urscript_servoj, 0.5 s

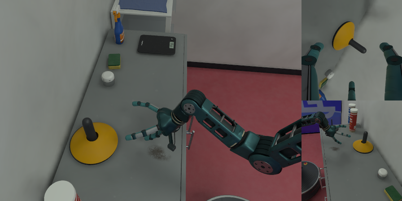R joints -16 8 103 12 -89 -27, 534 222 154, 64 64 -42, 30 30 91, 148, tips 0 -85 152, 73 42 153, -73 42 152. Torso joints 751. Camera 128 501 891, 49 -41 -77, -63 -78 1
servoj([-0.2804, 0.1444, 1.7961, 0.2083, -1.5525, -0.4671])
rq_move(0)
set_thumb([0.000, -0.085, 0.152])
set_index([0.073, 0.042, 0.153])
set_middle([-0.073, 0.042, 0.152])
set_torso([0.751])

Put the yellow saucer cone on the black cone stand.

halt
